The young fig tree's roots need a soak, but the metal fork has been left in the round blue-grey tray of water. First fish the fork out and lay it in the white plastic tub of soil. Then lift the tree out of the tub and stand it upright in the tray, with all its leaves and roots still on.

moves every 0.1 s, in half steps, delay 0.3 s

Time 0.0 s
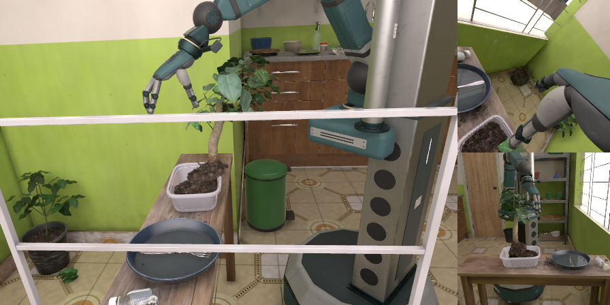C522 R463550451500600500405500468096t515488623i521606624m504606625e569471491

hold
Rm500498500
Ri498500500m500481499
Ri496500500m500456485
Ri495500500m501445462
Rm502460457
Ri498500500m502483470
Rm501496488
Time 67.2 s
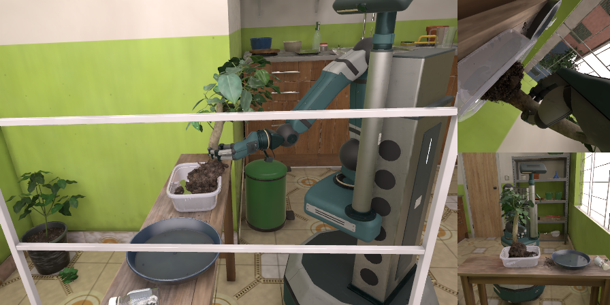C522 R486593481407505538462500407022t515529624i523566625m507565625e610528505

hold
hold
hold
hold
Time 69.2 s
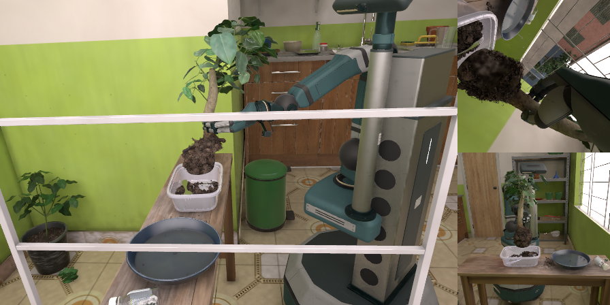C522 R484568469405506530470500405022t515529624i524566625m507566626e620529509

R498498414500484500500
R500498414500484502500
R501496416498484502500
R501496416498486500500
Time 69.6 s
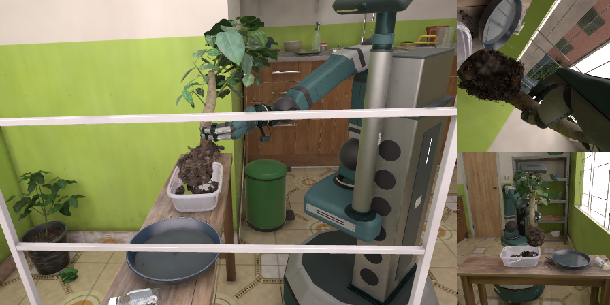C522 R483568452402506519481500402022t516529624i524566626m506565625e614529507

R501496416500486500500
R501498416500486502500
R501496416500486502500
R501498416498486500500
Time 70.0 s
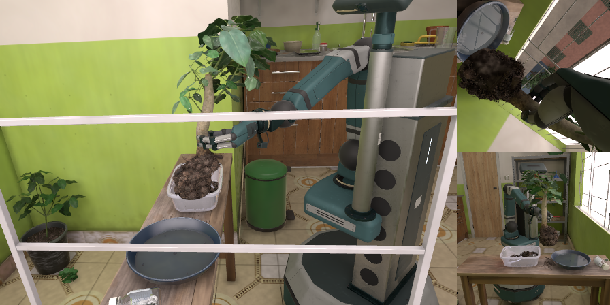C522 R482568435401506508492500400022t516529624i524566626m506565625e606529503

R501500420498488500500
R502514430500490502500
R503528440500492502500
R502540458498494500500
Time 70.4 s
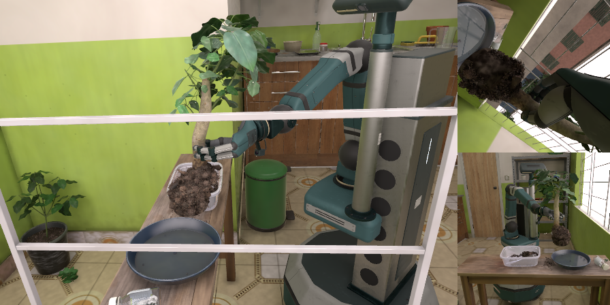C522 R481568417400506499501500400022t516529624i524566626m506565625e599529497

R504544476498496500500
R503546490
R504544496
R502536500
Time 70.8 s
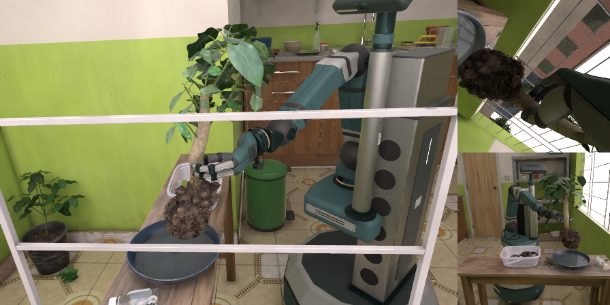C522 R481573404400506493507500400022t516529624i523566626m506565625e592531490

R502526502
R500514500
Rt501525491
hold
